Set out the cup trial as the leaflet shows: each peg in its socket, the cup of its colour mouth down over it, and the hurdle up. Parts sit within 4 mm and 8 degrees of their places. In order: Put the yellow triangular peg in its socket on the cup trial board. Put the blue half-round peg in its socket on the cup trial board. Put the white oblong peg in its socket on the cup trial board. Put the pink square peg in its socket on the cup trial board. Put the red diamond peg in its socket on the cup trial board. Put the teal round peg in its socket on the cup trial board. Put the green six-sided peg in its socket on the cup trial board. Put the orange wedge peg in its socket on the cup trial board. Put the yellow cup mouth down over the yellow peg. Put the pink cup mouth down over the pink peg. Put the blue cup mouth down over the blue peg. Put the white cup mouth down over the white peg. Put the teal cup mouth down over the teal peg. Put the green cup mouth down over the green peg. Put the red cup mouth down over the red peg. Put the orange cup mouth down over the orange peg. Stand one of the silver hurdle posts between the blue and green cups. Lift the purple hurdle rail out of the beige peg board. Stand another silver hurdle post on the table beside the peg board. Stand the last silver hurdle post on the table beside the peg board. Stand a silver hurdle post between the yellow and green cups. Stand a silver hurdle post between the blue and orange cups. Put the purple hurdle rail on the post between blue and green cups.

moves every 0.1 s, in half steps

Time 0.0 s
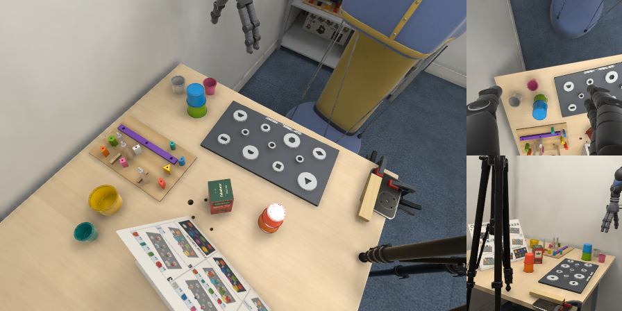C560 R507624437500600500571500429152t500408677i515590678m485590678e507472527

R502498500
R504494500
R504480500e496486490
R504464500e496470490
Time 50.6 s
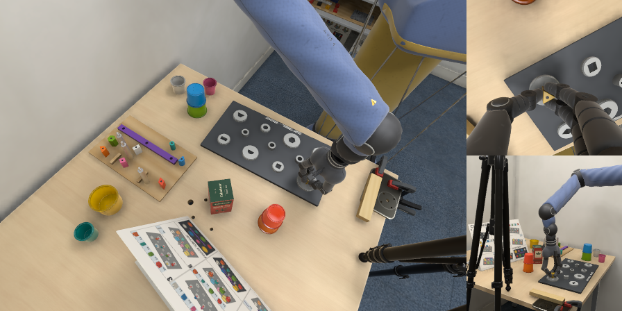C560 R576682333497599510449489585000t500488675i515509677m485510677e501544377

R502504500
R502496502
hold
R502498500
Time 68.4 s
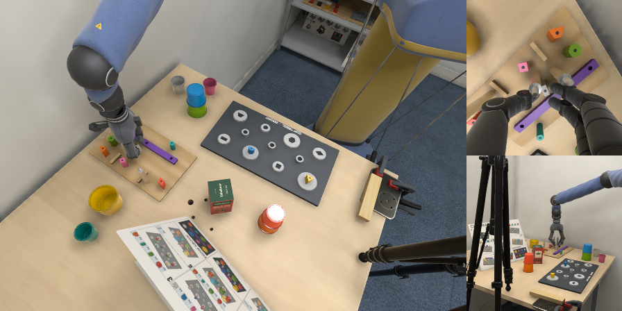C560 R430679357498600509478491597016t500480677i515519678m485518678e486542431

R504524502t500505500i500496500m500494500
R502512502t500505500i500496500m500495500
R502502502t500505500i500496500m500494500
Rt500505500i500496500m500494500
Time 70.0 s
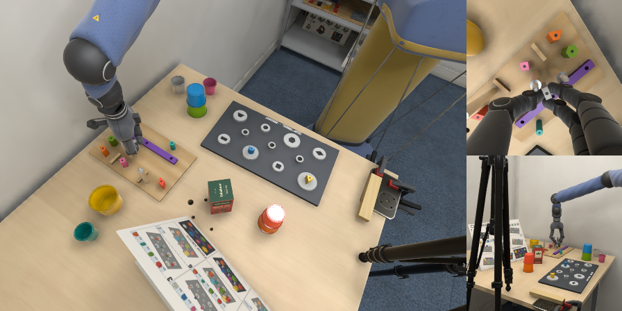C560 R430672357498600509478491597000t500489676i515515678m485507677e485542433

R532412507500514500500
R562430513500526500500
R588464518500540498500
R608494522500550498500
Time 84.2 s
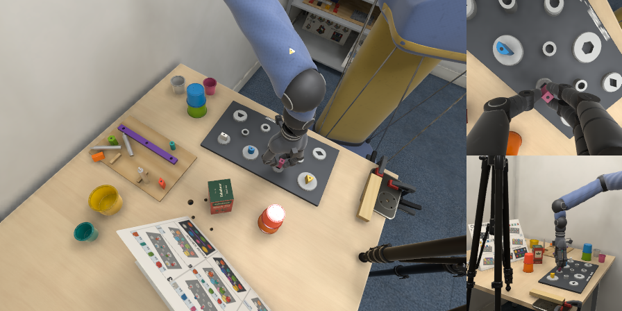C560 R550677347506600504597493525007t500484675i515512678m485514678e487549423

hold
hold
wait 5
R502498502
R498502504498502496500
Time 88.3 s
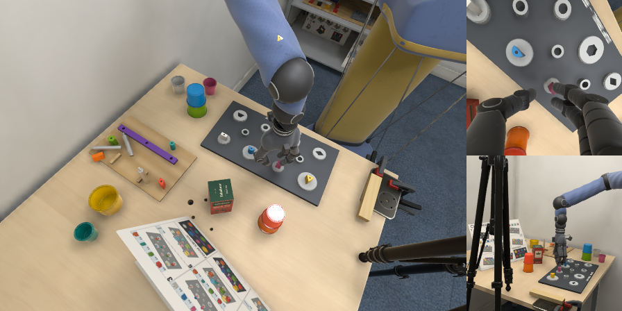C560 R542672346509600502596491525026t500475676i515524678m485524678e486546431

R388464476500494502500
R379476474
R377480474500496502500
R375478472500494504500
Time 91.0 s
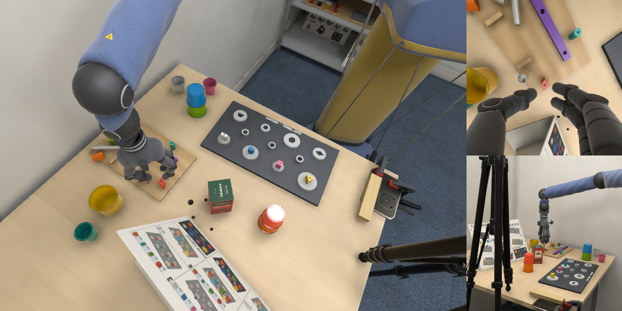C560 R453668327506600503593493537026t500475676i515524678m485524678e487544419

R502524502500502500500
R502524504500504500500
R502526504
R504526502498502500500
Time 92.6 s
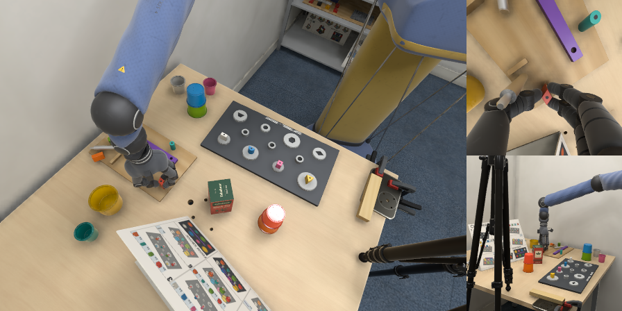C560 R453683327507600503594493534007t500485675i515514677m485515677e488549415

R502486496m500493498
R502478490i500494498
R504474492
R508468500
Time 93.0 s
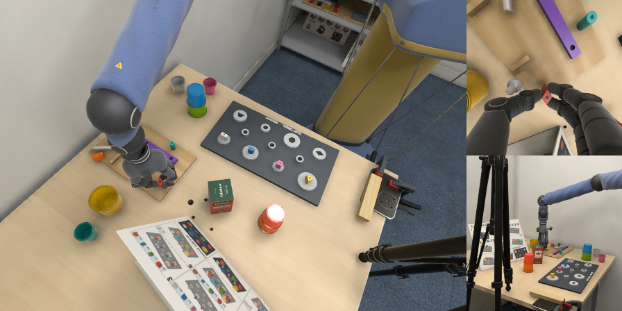C560 R453679326507600503594493534007t500485675i515514677m485515677e488549415

R528454509500496500500
R552442515500492500500
R578452522500488500500
R601470528500484500500
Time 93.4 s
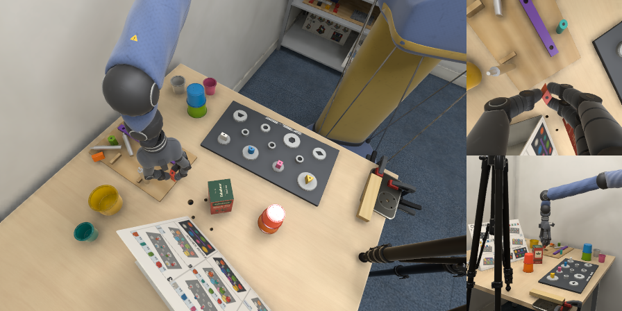C560 R466669329505600502591494541007t500485675i515514677m485515677e487544424

R615486532500482498500
R621494532502482496500e497496526
R619498532502482498500e498494520
R621496532500482498500
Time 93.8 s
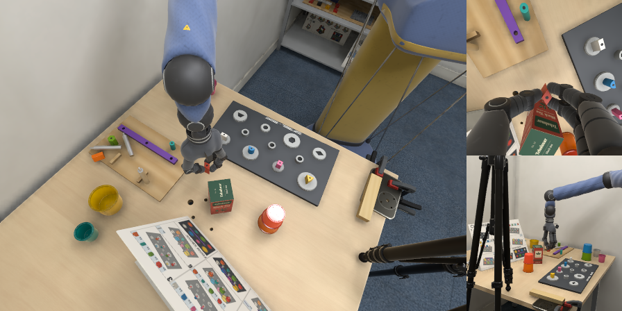C560 R492667336504600503585495553007t500485675i515514677m485515677e486543433

R621496534500482496500
R621498534502482496500
R621498534502482498500
R621498532500482498500
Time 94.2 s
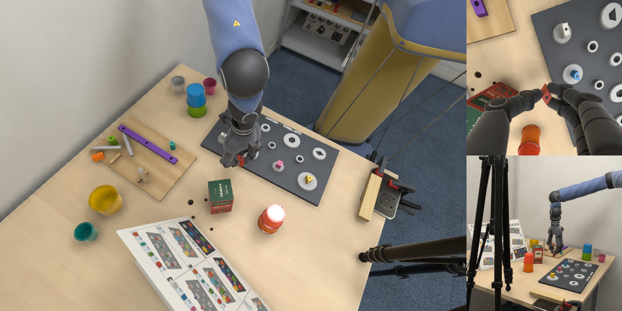C560 R518667343504600504577494564007t500485675i515514677m485515677e485543436

R621498532500482498500e502504484
R621496532502482498500e500500480
R623496532502480498500e501506470
R619496534500482498500e503510468
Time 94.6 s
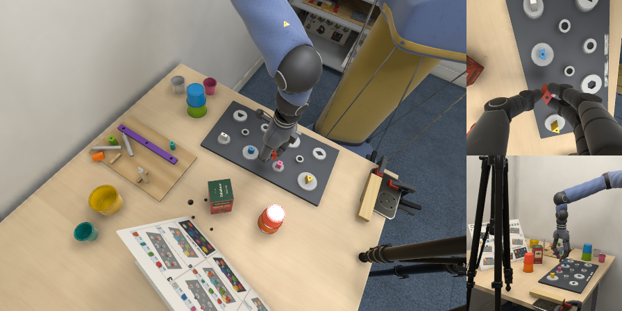C560 R545667350504600504566494575007t500485675i515514677m485515677e486544431

R621496534500482496500e505510460
R619496532502482498500e507512444
R621498532502482498500e513516430
R619502530500482498500
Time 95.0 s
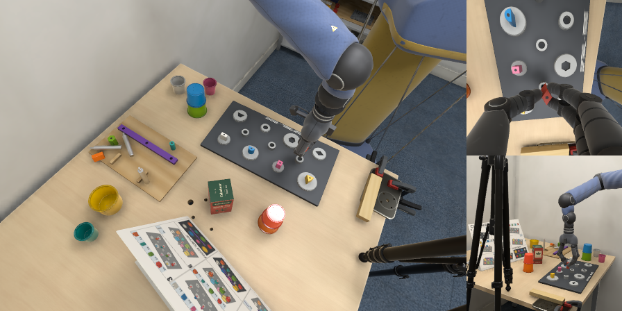C560 R571667357504600504555494583007t500485675i515514677m485515677e488547417

R611512530500482498500
R599524528502484498500
R566534521502490498500
R538536511500494500500
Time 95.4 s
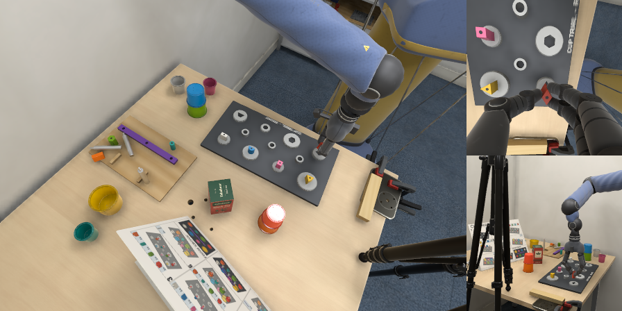C560 R589673361504600505547494588007t500485675i515514677m485515677e493555400

R516526508
R506514504e496502506
R502506502
R502502500
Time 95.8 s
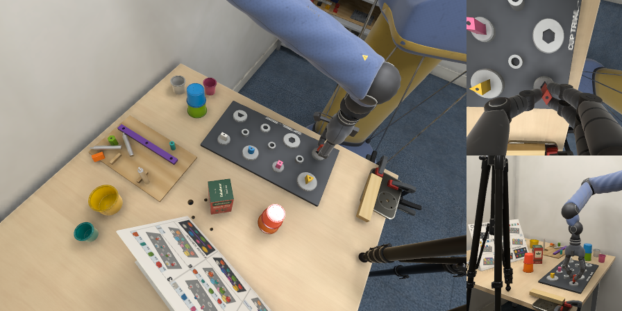C560 R590677362504600505546494588007t500485675i515514677m485515677e494557397

hold
hold
hold
R502498502
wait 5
R502500500500502498500t500507498m500492497
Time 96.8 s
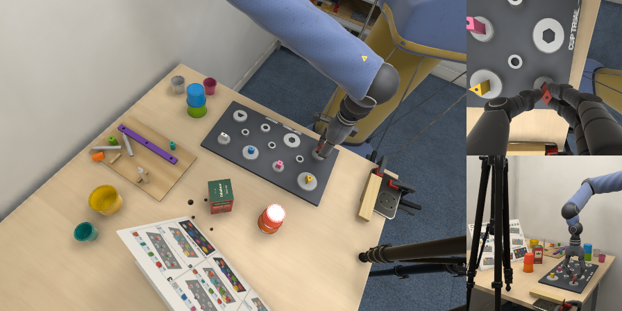C560 R590677362504600505546494588007t500485675i515514677m485515677e494557397

R500504500502504496500
R498508500502504494500
R500508500
R502508500
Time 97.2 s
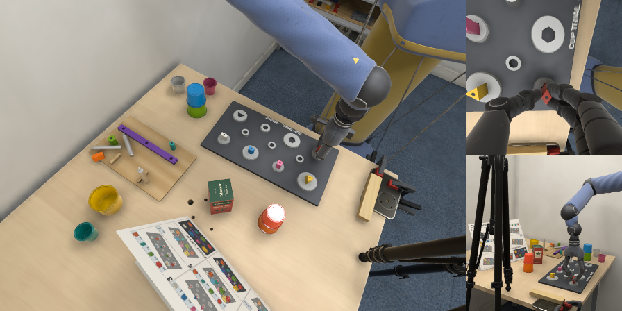C560 R590679362507600506548491587007t500485676i515514677m485515677e493558400

R504508500
R502508500
R502508502
R502508502
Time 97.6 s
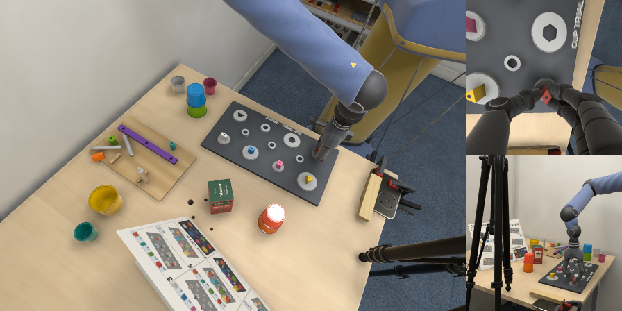C560 R590682361507600506548491587007t500485676i515514677m485515677e493559400

R502508502
R502496502
hold
hold
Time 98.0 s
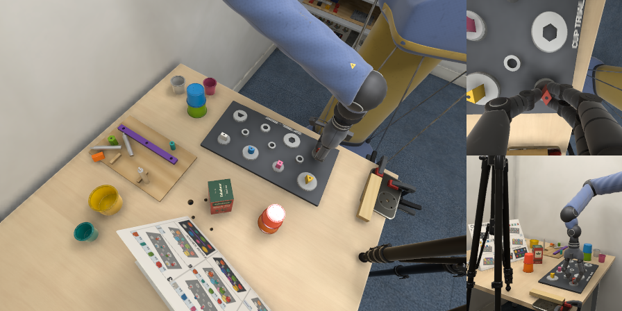C560 R590682361507600506548491587007t500485676i515514677m485514677e493559400

hold
hold
hold
Rt500505498i500496499m500495498
R502494502t500501500i500499500m500499500
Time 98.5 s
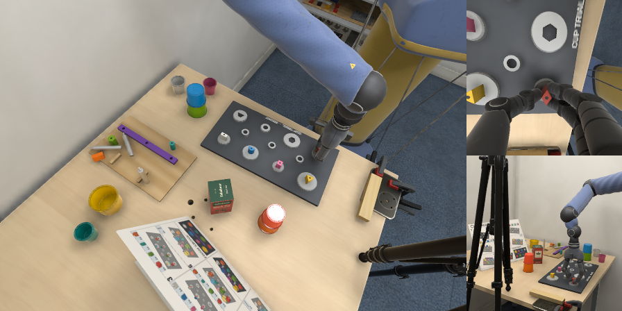C560 R590682362507600506548491587007t500485676i515514677m485514677e493559400

Rt500499500i500501500m500501500
Rt500498500i500502500m500502500
Rt500497500i500504500m500504500
Rt500494500i500506500m500506500
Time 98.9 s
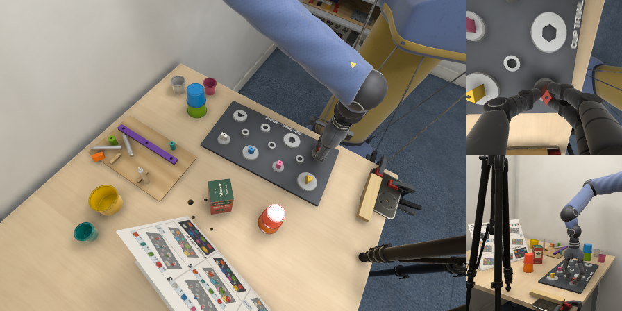C560 R590681362507600506548491587012t500482676i515516677m485517677e493559400

Rt500493500i500506500m500506500
Ri500505500
hold
Rm500501501
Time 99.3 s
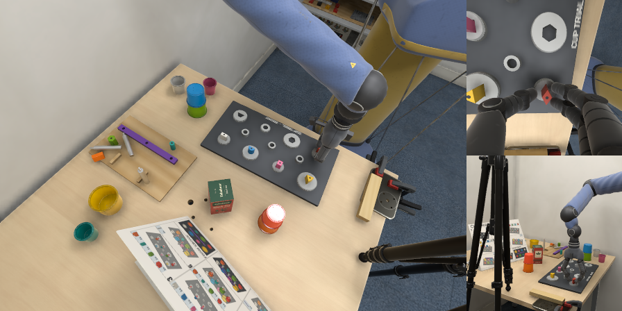C560 R590681362507600506548491587025t500476676i515523678m485523678e493559400

hold
hold
R504484500
R498470500500502500500
R476452500500506502500
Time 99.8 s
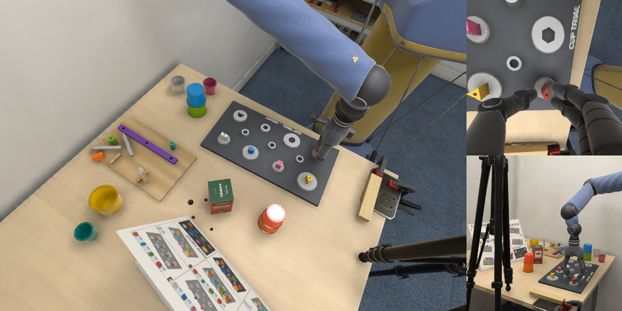C560 R589677361507600506549491587025t500476676i515523678m485523678e493558401

R448440501500512502500
R416454504502520500500
R392476504502526500500
R382490504500526502500
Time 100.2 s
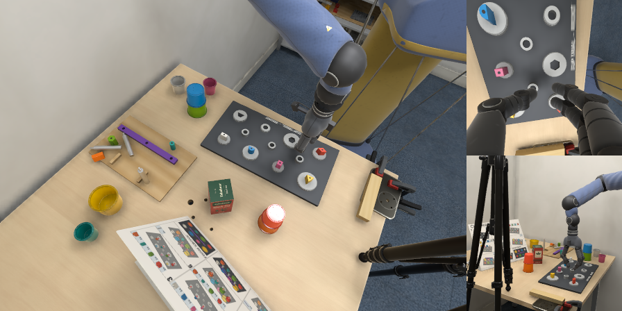C560 R568669362508600505563491577025t500476676i515523678m485523678e487549422

R380494502500526502500e486470610
R382496500500528502500e492472596
R382494500500528502500
R380494504500528504500
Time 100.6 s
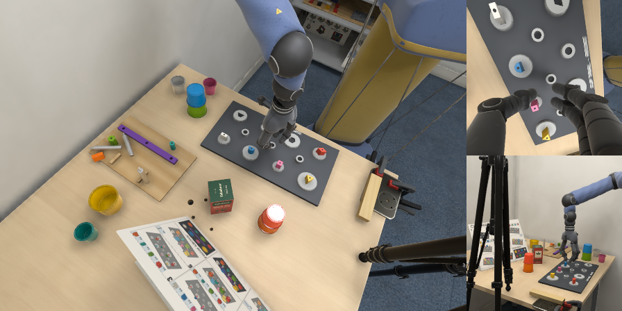C560 R541668362508600504578491562025t500475676i515523678m485523678e485544443

R380494504500528504500
R378496504500528504500
R382494502500526502500
R382494502500528502500
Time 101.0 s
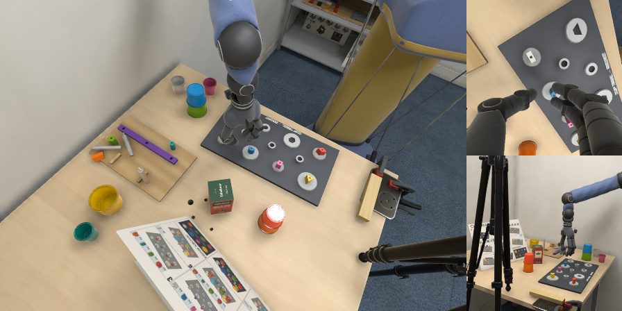C560 R513668363508600503589491544025t500475676i515523678m485523678e486542456

R380494502500528504500
R382496502500526504500
R382494502500528504500
R380494502500528504500
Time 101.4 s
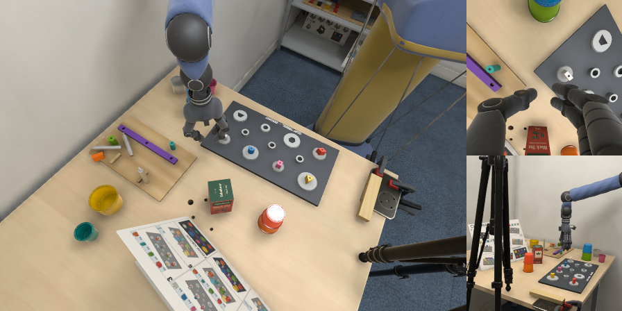C560 R486667363508600502597492524025t500475676i515523678m485523678e486541461

R384496502500526504500
R388500502500526504500
R396508504500524502500
R422516502500518502500
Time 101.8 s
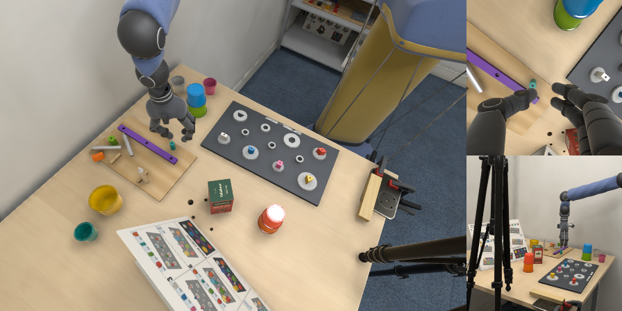C560 R461669364508600500600492505025t500475676i515523678m485523678e486541459

R454522501500512504500
R480518500
R498510500
R502504502
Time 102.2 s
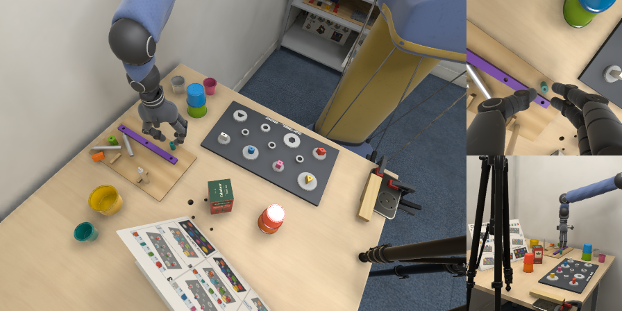C560 R457673364507600500600493502025t500475676i515523678m485523678e486542456

R502502502
hold
hold
hold
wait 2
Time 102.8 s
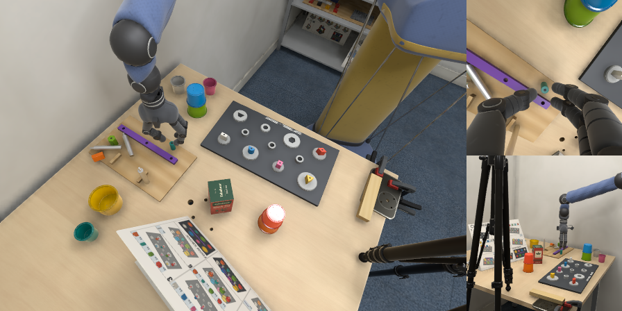C560 R457674364507600500600493502025t500475676i515523678m485523678e486542456

R502506500
R502518500t500503501i500497501m500495500
R502528500t500504501i500496501
R500530502t500504500i500496500m500494500
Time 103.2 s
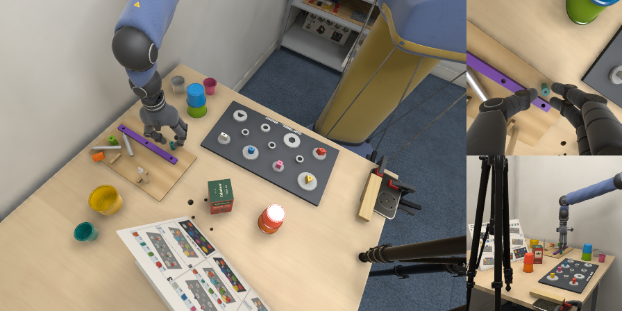C560 R457678363507600500600493502021t500478677i515521678m485520678e486543454

R502522500t500506500i500494500m500494500
R504512502t500506500i500494500m500494500
R502504502t500505500i500495500
Rt500502499i500498499m500498499
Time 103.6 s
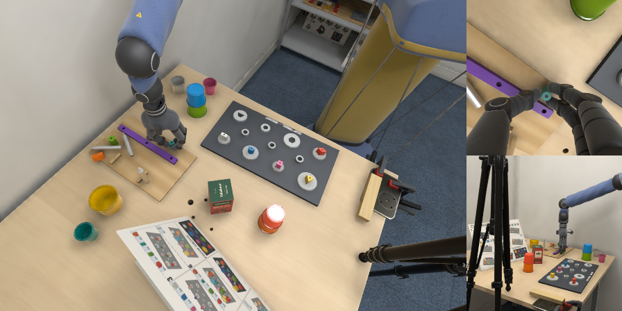C560 R456682364507600500600493502008t500484677i515515678m485514678e486544453

Rt500505497i500496498m500496498
Rt500509496i500494497m500493497
Rt500510496i500493497m500493497
Ri500492497
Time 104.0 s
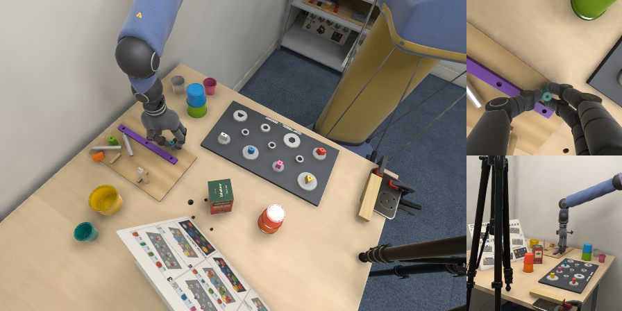C560 R456682363507600500600493502004t500486675i515514677m485511677e486544453

R504494500m500495498
R504484500
R506472502
R528454509
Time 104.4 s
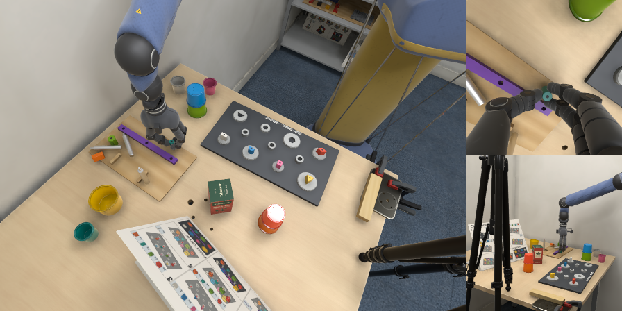C560 R457680363507600500600493502004t500486675i515514677m485511677e486544454

R556440519
R585448526
R609466532502500500500
R619482534
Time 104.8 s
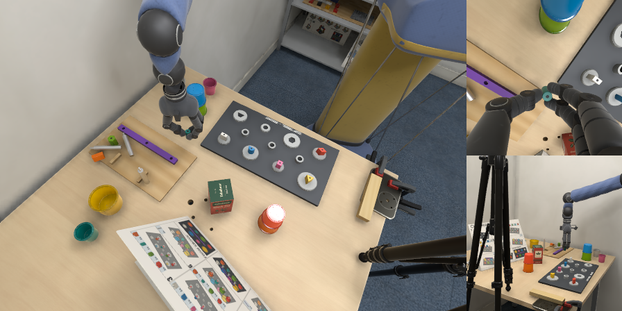C560 R474670369505600500600495502004t500486675i515514677m485511677e487539465

R619490534502500500500
R619494536
R621494536
R621492538
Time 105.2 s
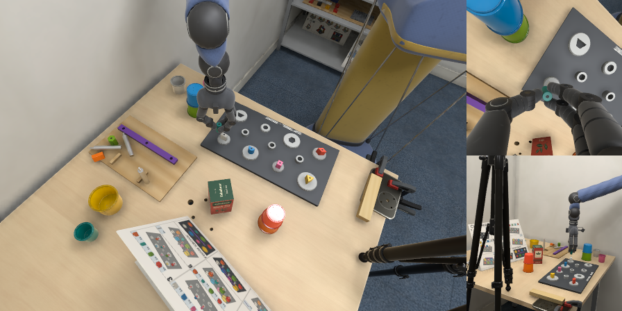C560 R500668376504600501600496502004t500486675i515514677m485511677e488537473

R621492538502500498500
R621494536
R617498534502500500500
R613510534
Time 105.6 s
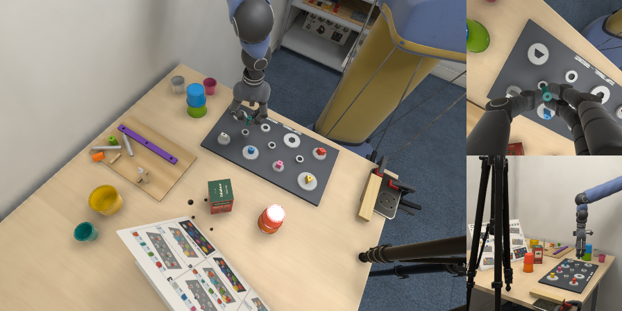C560 R526667384503600501600497502004t500486675i515514677m485511677e489536473

R599522530
R568532521
R538536513
R516526506
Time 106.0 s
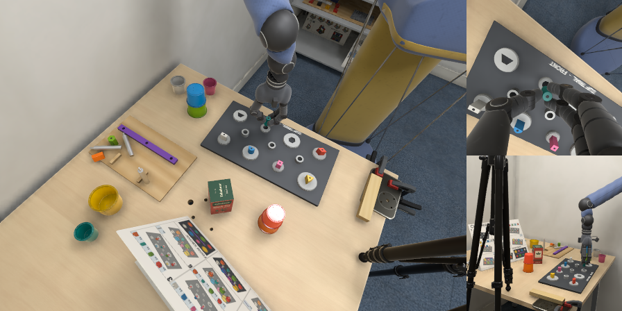C560 R541674388503600502600496502004t500486675i515514677m485511677e487540468

R506512504
R504504502
R504502502
R502500500
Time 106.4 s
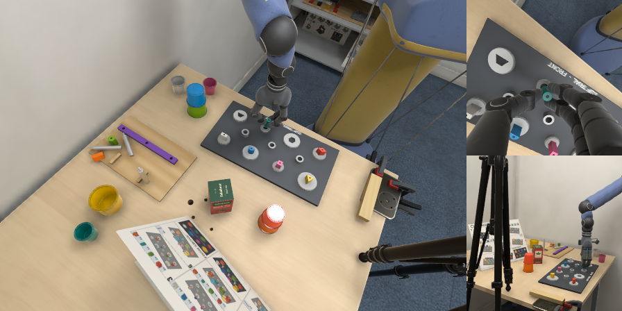C560 R542677388504600502600496502004t500486675i515514677m485511677e487540467

hold
R502498500i500491496m500496499
hold
hold
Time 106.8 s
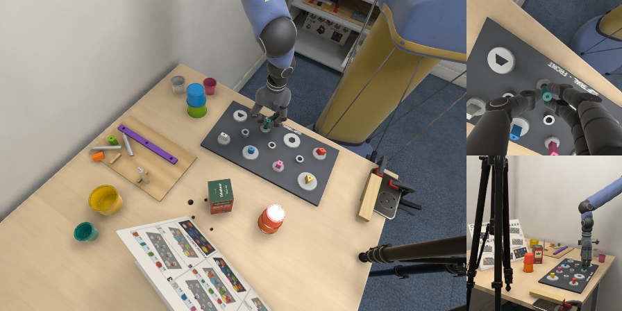C560 R542677388504600502600496502004t500486675i515514677m485511677e487540467

hold
hold
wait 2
R500498504500500498500
R496500506498500494500
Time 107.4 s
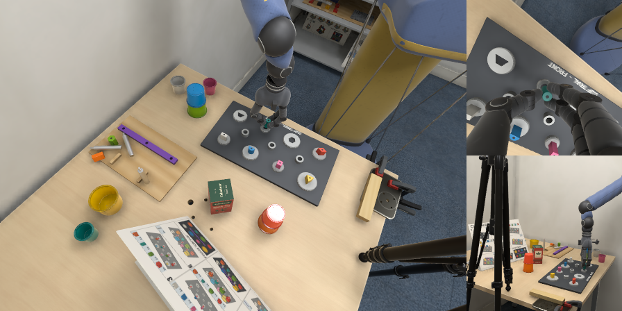C560 R541677389506600502600494502004t500486675i515514677m485511677e487540467

R496504506498500492500
R498506504
R502508500
R502508500
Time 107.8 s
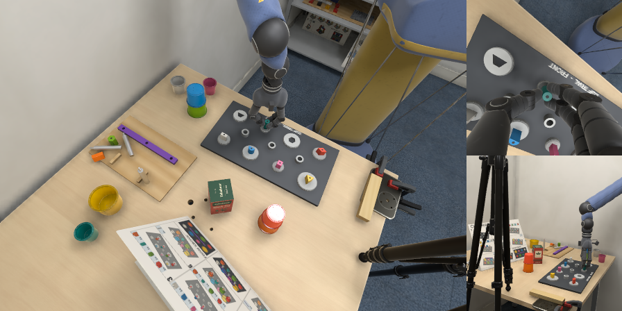C560 R541679389508600501600492502004t500486675i515514677m485511677e488539469

R502508502
R502508502
R502508502
R502508502
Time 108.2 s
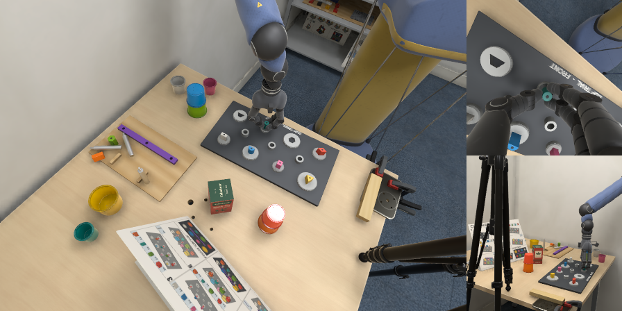C560 R541682389508600501600492502003t500486675i515514677m485511677e487540468

R502506502
R502496502
hold
hold
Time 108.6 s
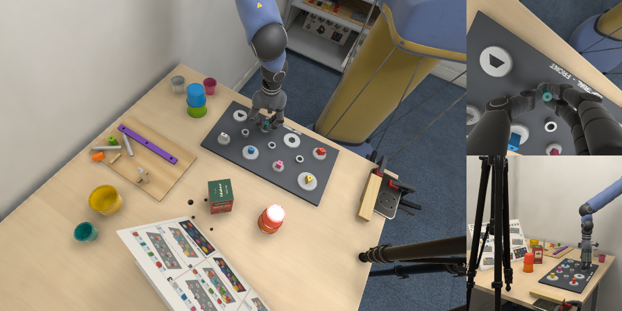C560 R541682389508600501600492502003t500486675i515514677m485511677e487540468

hold
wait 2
R502496502t500506498i500493498m500497499
R502494502t500502499i500498499m500499499
Rt500499500i500501500m500501500
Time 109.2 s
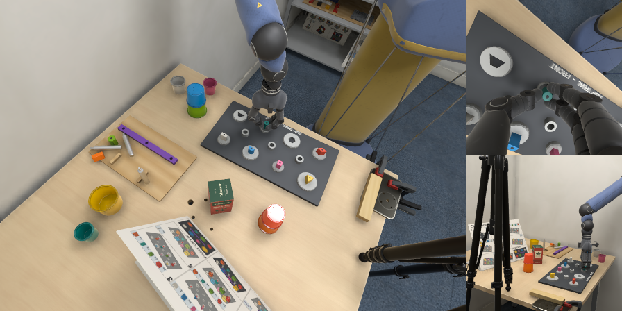C560 R541682389508600501600492502004t500486676i515514677m485511677e487540468

Rt500498500i500502500m500502500
Rt500497500i500503500m500504500
Rt500496500i500504500m500505500
Rt500493500i500507500m500510501
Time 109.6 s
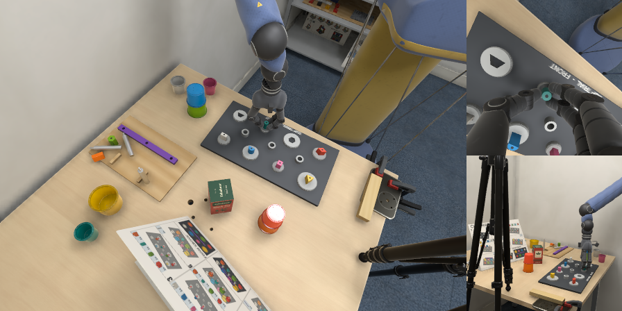C560 R541682389508600501600492502011t500483676i515518677m485514677e487540468

Ri500505500m500508501
Rt500496501
hold
hold
